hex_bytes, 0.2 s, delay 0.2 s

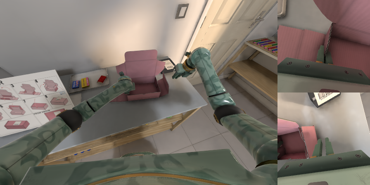R 253 458 463, -21 94 28, 97 17 15, 12. L -88 557 433, -7 86 51, 99 0 14, 2. Base. Camera 1356, 0 81 58, 100 0 0

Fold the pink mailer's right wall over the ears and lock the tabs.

7DC7B489E9157F5846953800800800800800800FF1800800800
